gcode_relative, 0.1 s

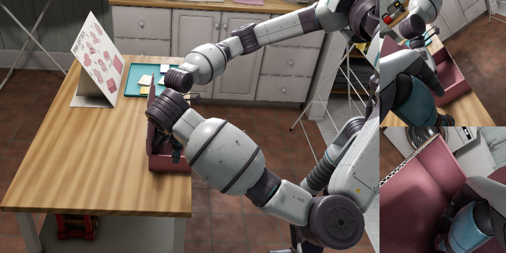R 707 -9 868, 40 -2 -92, 4 100 0, 4, tips 22 41 153, 24 76 155, 9 54 93. L 633 223 1046, 0 0 -100, 5 100 0, 23, tips 21 -28 154, 23 -88 155, 8 -54 93. Base. Camera 647 1052 1772, -4 -79 -61, -100 1 6

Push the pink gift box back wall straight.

T1 G91 G1 X8.7 Y-0.9 Z0.0 A0.0 B0.0 C0.0 S4.6
T2 G91 G1 X0.0 Y0.0 Z0.0 A0.0 B0.0 C0.0 S23.3
